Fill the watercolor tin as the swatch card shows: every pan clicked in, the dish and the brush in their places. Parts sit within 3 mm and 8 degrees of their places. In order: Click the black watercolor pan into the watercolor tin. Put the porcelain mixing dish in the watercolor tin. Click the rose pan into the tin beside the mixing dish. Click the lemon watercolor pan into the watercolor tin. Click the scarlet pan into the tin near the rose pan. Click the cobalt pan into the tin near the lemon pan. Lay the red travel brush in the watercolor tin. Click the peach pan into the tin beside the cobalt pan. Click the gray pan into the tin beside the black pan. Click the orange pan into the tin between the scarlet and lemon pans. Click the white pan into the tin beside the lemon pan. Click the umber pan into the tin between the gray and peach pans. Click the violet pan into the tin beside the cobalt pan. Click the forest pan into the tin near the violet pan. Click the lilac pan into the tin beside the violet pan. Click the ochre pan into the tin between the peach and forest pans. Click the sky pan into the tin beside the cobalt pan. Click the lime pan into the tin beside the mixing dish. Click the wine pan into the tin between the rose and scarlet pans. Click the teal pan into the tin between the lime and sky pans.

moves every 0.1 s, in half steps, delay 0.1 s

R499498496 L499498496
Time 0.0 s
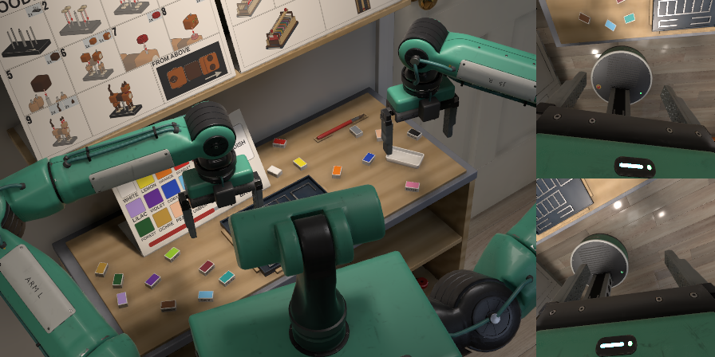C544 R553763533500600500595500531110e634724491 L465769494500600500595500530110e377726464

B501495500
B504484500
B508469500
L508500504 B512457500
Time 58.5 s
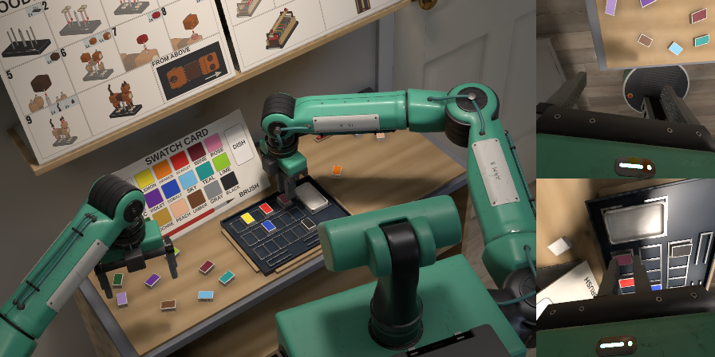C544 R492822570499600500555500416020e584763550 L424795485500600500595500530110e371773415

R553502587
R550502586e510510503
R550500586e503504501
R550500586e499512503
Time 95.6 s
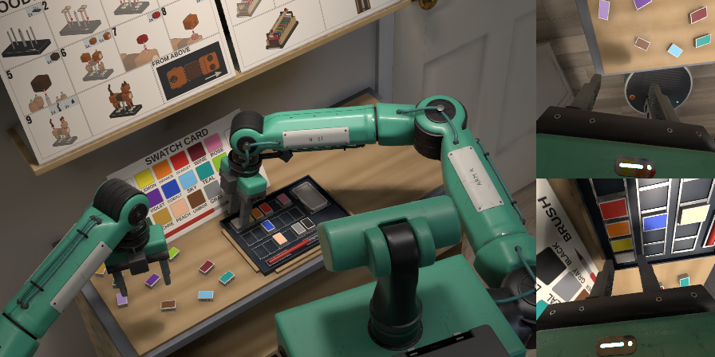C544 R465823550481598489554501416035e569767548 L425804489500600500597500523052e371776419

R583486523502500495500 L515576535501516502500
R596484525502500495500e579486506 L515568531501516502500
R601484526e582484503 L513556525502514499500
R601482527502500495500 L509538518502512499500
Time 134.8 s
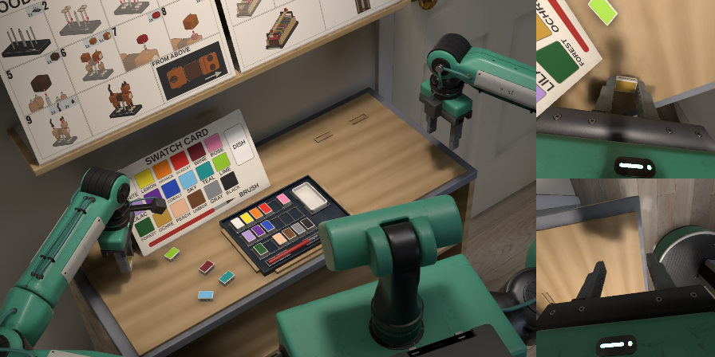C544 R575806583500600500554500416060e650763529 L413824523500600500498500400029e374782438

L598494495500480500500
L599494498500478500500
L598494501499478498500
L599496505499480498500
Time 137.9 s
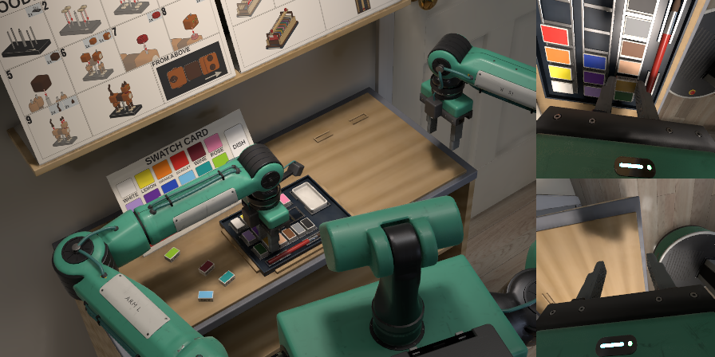C544 R575806583500600500554500416060e650763529 L480828533500600500553500415029e401781484

L499508498
L499514496
L499518496
L497520499
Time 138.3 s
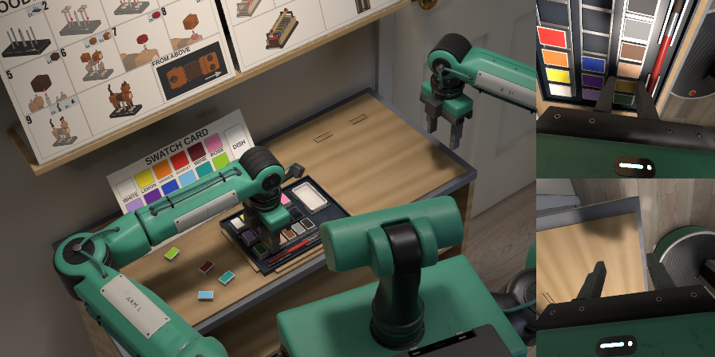C544 R575806583500600500554500416060e650763529 L481829533500600501553501415029e401782484

L497518499
L497508499
L497500499500500500510
L497498499500500500506
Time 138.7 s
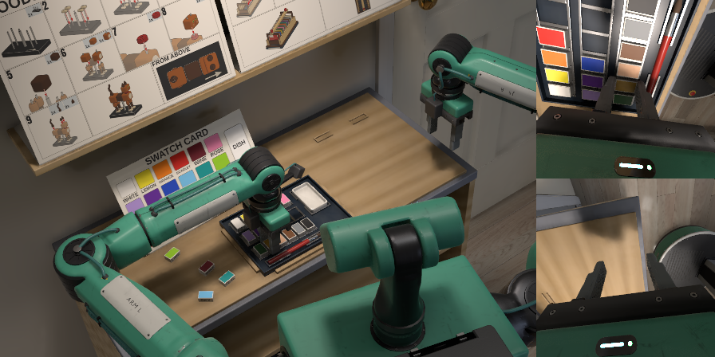C544 R575806583500600500554500416060e650763529 L481829533500600500553500415030e401782484

hold
hold
hold
hold
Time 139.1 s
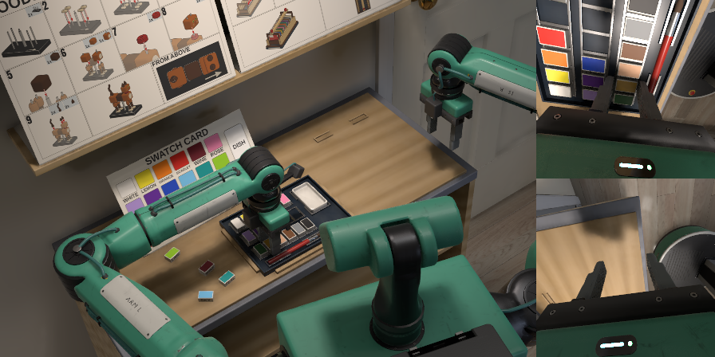C544 R575806583500600500554500416060e650763529 L480829533500600500553500415035e401782484

L499478498
L499462496500496500500
L492466488500486500500e493476492
L479482478500476500509e480484480
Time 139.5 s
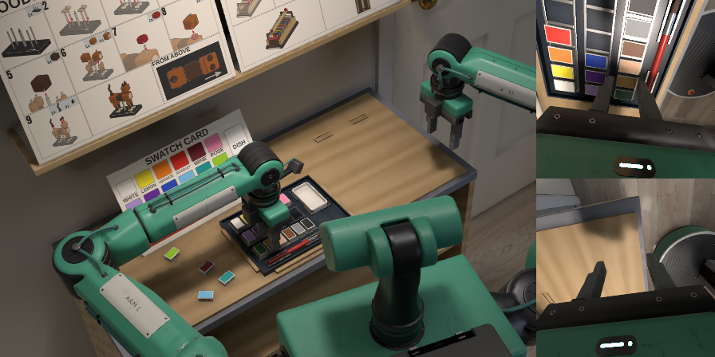C544 R575806583500600500554500416060e650763529 L480825533500600500554500416035e401780484

L463492467502468499500
L452498456500464500500
L446500449500462500500
L443500448500462500500
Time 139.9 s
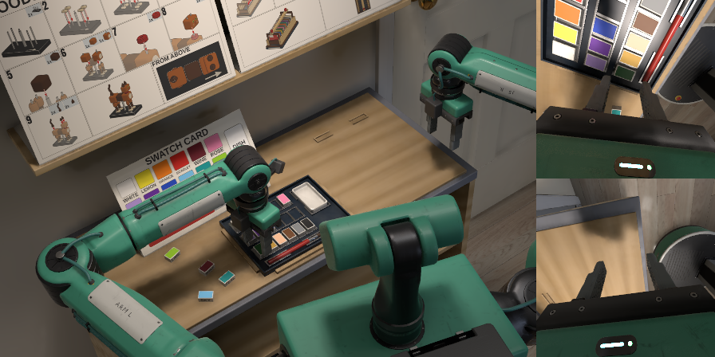C544 R575806583500600500554500416060e650763529 L472823525500600500574500433044e391778474

L442502446500464500500
L442504446498464501500
L443506448498462501500
L445506447500462500500
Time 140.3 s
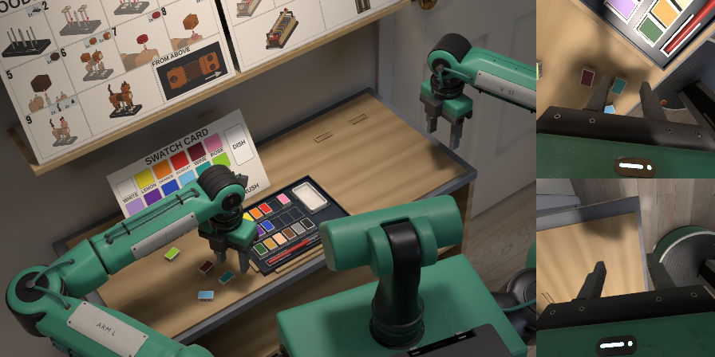C544 R575806583500600500554500416060e650763529 L459824514500600500590500457044e382779459

L451506454500464500500
L461506461500464500500e475500443
L472508474500468500500e486496460
L483512483500474500500
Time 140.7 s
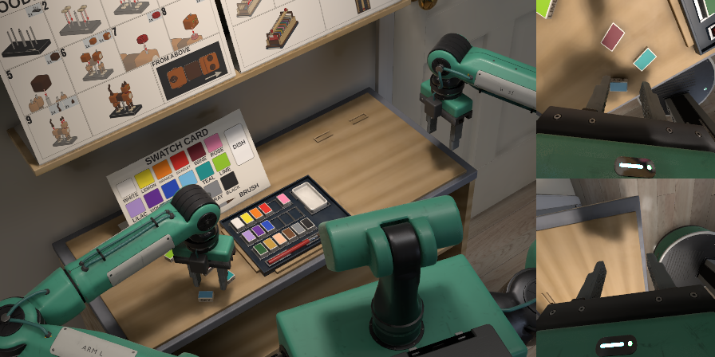C544 R575806583500600500554500416060e650763529 L449826505500600501599500483044e376780446

L492520490498484501500
L499524496
L499516498
hold
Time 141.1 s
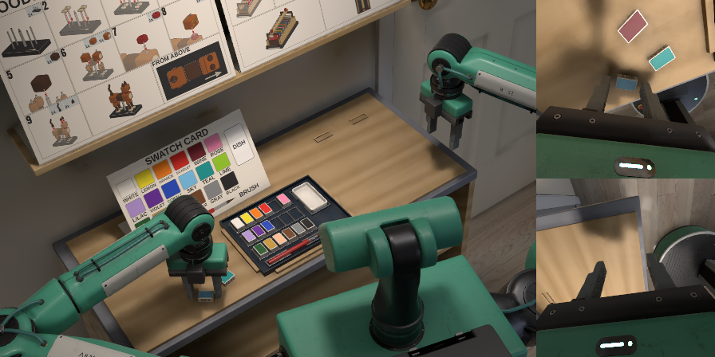C544 R575806583500600500554500416060e650763529 L448830503500600500600500493044e375782444

hold
hold
L502498499500500500474
hold
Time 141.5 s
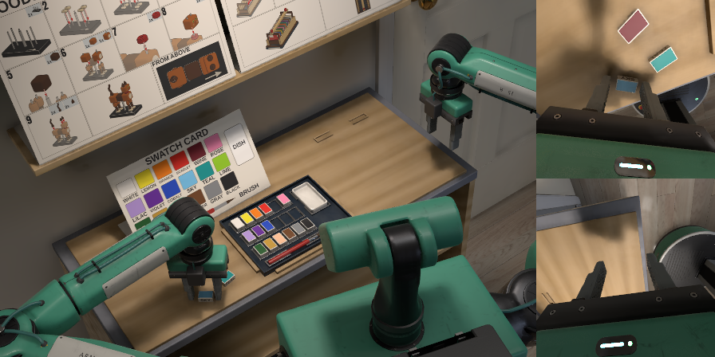C544 R575806583500600500554500416060e650763529 L448830503500600500600500493034e375782444

hold
L499500498
L499490498
L499474498
L506468506502508499500
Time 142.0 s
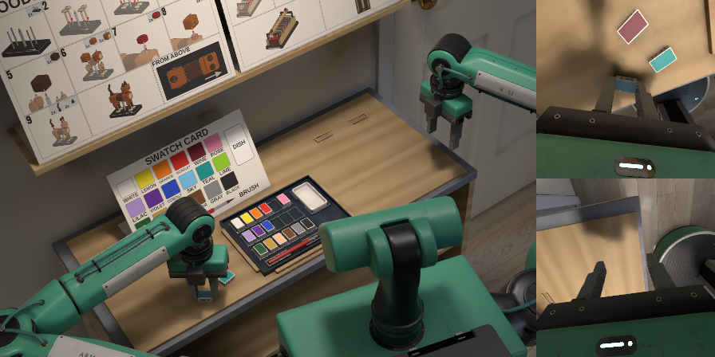C544 R575806583500600500554500416060e650763529 L448829503500600500600500493029e376781444

L518478519500520500500
L532488537500528500500
L546490556500534500500
L557492569500536500500
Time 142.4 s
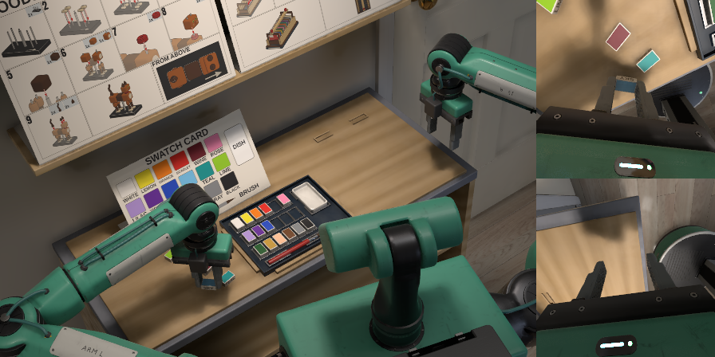C544 R575806583500600500554500416060e650763529 L453825510500600500597500477029e380779455

L563494575500538500500
L564494577502538499500e557494588
L564494577502538499500e559492581
L562496578502536499500e564494577
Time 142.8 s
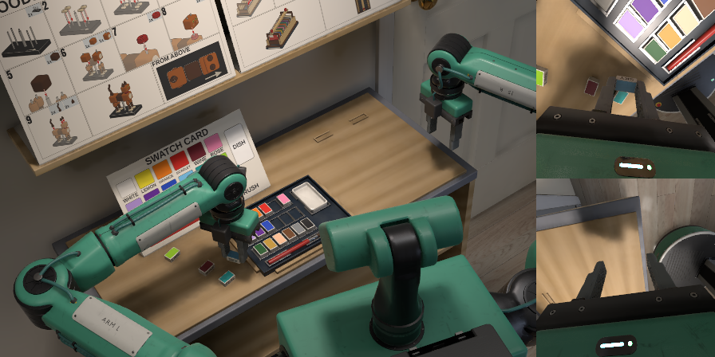C544 R575806583500600500554500416060e650763529 L466823527500600499587500450029e392778475

L562498578502536499500
L557498571502538499500
L549500561502538499500
L538502546502534499500
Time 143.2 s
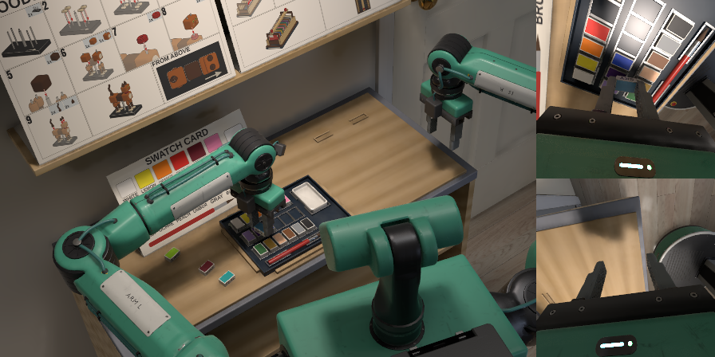C544 R575806583500600500554500416060e650763529 L480823543500600499569499427029e406778489

L523506530502530499500
L512512515502522499500
L503518503
L499516498
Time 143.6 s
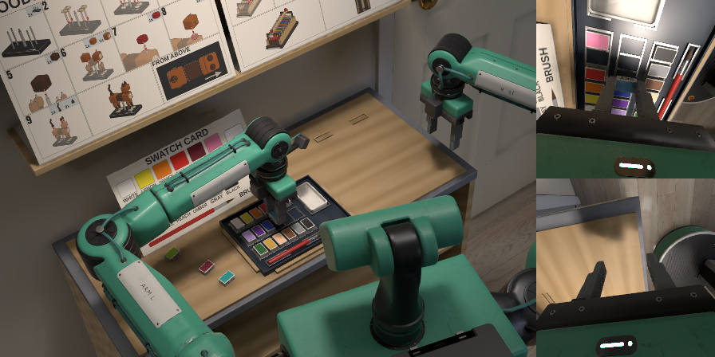C544 R575806583500600500554500416060e650763529 L485825549500600499553499415029e410780493

hold
L499500498
hold
hold
L499500498
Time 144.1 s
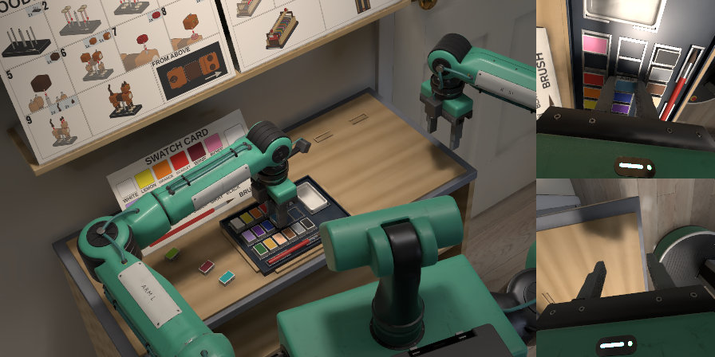C544 R575806583500600500554500416060e650763529 L485827549500600500553500415029e410780493

L497504499
L497506499
L499508498
L499512498
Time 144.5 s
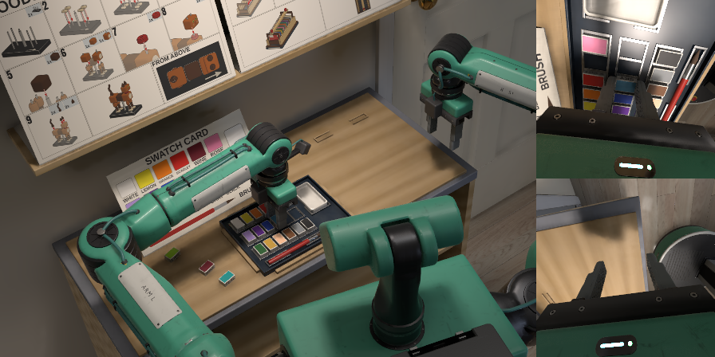C544 R575806583500600500554500416060e650763529 L485829549500600499553499415029e410781493

L499518498
L499520498
L499518498
L499508498
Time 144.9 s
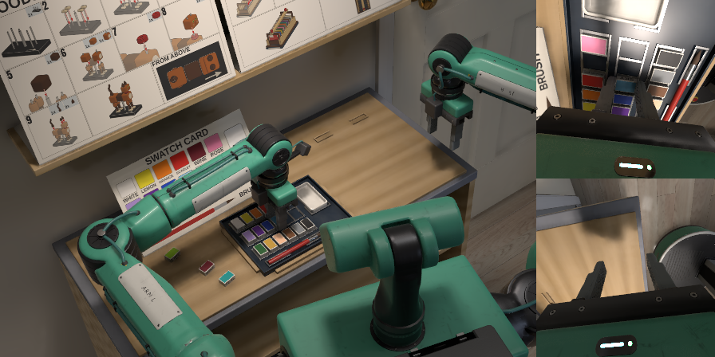C544 R575806583500600500554500416060e650763529 L485829549500600500553500415029e410782493

L499500498499500498510
L499498498499500498506
hold
hold
